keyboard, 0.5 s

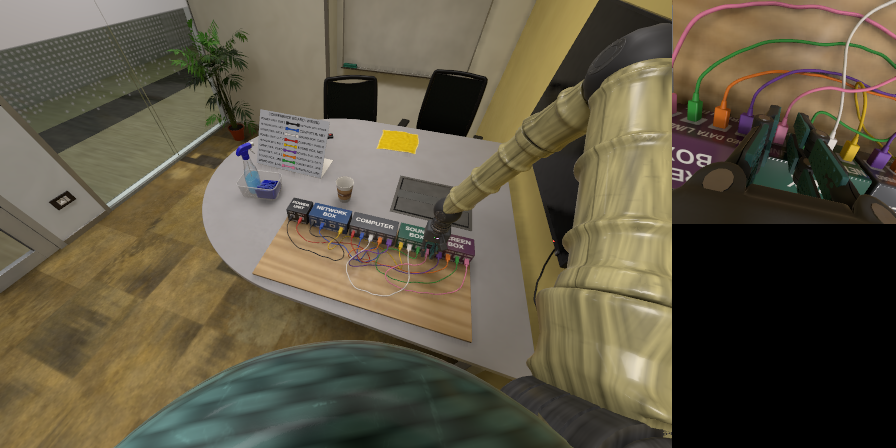R 364 807 566, 0 100 0, -95 0 32, 21. Camera 887, 0 75 66, 100 0 0

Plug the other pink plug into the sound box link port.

> a60 r81 s47 z72
